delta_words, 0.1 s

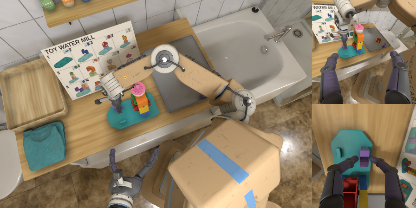R -194 954 319, -9 100 -1, -37 -2 93, 27, tips 0 -22 146, 0 22 147. L -71 665 62, 13 52 85, 98 -21 -2, 126, tips 0 75 146, 0 -74 147. Base. Camera 1880, 0 95 32, 100 0 0

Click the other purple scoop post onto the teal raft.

R right 2 up 36 tipaway 0 open 2t500499500i500500500 L right 0 tipaway 0 B500500500
